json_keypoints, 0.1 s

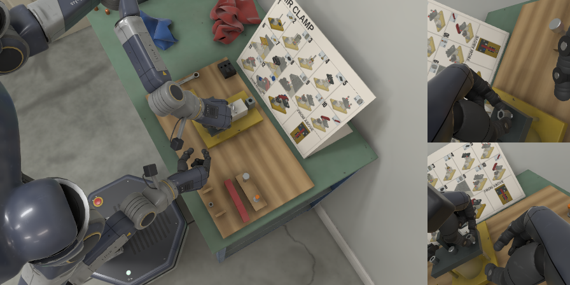R 373 -88 139, 50 73 -47, 83 -56 0, 10, tips 15 29 124, 15 64 125, 6 43 74, -10 40 66, -21 39 59. L 467 -39 121, 15 18 -97, -82 57 -2, 2, tips 15 -34 124, 16 -57 125, 6 -45 62, -10 -43 56, -22 -42 51. Base. Camera 267 -411 1049, 16 33 -93, 88 -48 -2
{"right": {"points": [312.9, -175.7, 195.4, 360.3, -80.1, 138.7, 384.8, -96.8, 138.7], "thumb": [14.9, 29.1, 124.0], "index": [15.0, 64.2, 125.3], "middle": [6.3, 43.3, 74.0], "ring": [-9.5, 40.3, 65.9], "little": [-21.0, 39.2, 59.4]}, "left": {"points": [448.6, -61.0, 237.9, 457.6, -33.0, 121.1, 475.5, -45.4, 121.5], "thumb": [15.4, -34.3, 123.7], "index": [16.3, -56.7, 124.8], "middle": [6.4, -45.4, 62.5], "ring": [-10.4, -42.7, 55.8], "little": [-22.0, -41.8, 50.7]}, "base": [0.0, 0.0, 0.000]}

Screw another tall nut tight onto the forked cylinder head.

{"right": {"points": [313.0, -175.8, 195.5, 360.5, -80.1, 138.9, 385.0, -96.9, 138.8], "thumb": [15.1, 30.0, 124.0], "index": [15.5, 64.0, 125.2], "middle": [6.2, 43.2, 74.0], "ring": [-9.6, 40.3, 65.4], "little": [-20.8, 39.1, 59.4]}, "left": {"points": [441.3, -50.5, 236.6, 459.9, -29.6, 119.5, 470.3, -46.6, 119.8], "thumb": [17.0, -49.5, 118.0], "index": [18.8, -41.7, 118.8], "middle": [6.3, -45.4, 62.3], "ring": [-10.6, -43.0, 55.7], "little": [-21.2, -41.0, 51.4]}}
